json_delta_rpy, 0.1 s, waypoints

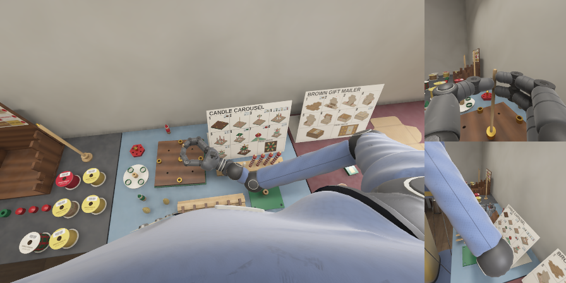R 511 73 198, 50 85 18, 86 -50 -6, 1, tips 0 -14 159, 15 10 160, -15 10 160. Base. Camera 120 -15 930, 48 -6 -88, -12 -99 0

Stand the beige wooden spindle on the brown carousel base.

{"arm": {"position": {"x": 5.4, "y": 16.0, "z": 1.4}, "rotation": {"roll": -4.1, "pitch": 1.1, "yaw": 0.0}, "grip": 0.00, "thumb": {"thumb_x": 0.0, "thumb_y": 3.0, "thumb_z": -1.5}, "index": {"index_x": 0.0, "index_y": -1.6, "index_z": -0.5}, "middle": {"middle_x": 0.0, "middle_y": -2.8, "middle_z": -1.1}}}
